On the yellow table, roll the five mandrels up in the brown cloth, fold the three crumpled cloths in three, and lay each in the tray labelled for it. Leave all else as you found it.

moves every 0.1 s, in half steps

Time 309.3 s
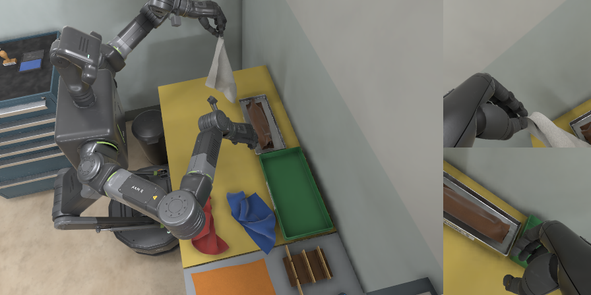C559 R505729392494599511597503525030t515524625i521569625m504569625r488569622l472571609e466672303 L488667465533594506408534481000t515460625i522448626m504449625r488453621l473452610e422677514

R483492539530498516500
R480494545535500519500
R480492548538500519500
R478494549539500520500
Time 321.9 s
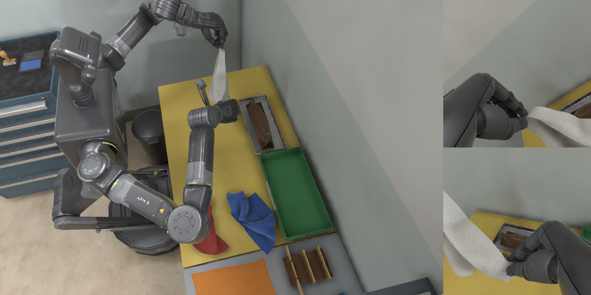C559 R489707415477576561596507528000t515540626i522553626m503549627r488547622l472549609e468688302 L487674458523597505405524479000t515460625i522448626m504449625r488453621l473452610e423672512

R513456459469504480500 L497510489499500504500
R514454461469504480500 L497510489499500504500
R513454462469504483500 L499508490500498506500e504494496
R512452466469504483500 L499508490500498506500e500488497
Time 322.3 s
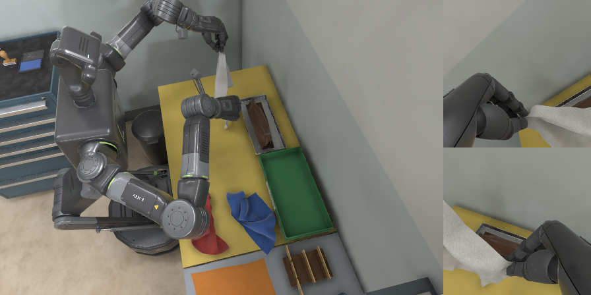C559 R492700406488589544597501525000t515540626i522553626m503549627r488547622l472549609e467678302 L487676456520598505405520478000t515460625i522448626m504449625r488453621l473452610e424672511

R512452472468502481500 L499506490499498504500e499486499
R512448475469502480500 L497508489499500504500e500486497
R512452477470504481500 L497508489499500504500
R510450479472504483500 L499508490499500504500
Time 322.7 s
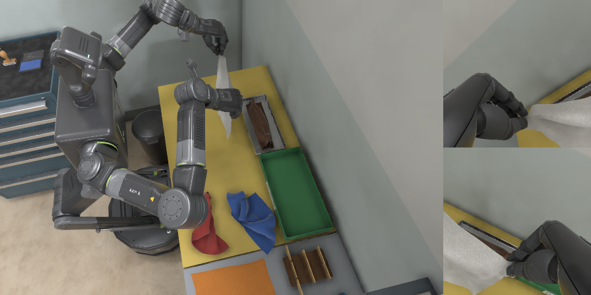C559 R496691401500597525597494523000t515540626i522553626m503549627r488547622l472549609e467669306 L487678454517598504404517478000t515460625i522448626m504449625r488453621l473452610e424669510

R510456482473504484500 L497508491
R509460486476502484500 L499506493500498503500
R507464490479502487500 L499504493500500503500
R506468492482502490500 L499504493500500503500
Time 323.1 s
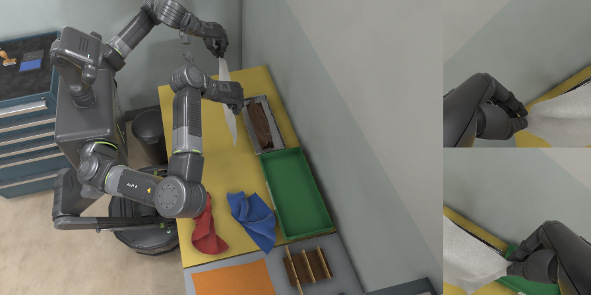C559 R498684398509599510597488523000t515540626i522553626m503549627r488547622l472549609e466662310 L487680452515599504404515477000t515460625i522448626m504449625r488453621l473452610e425670509

R504472493486502491500 L497504494500500503500
R503478494489502491500
R499486496 L497500497
hold
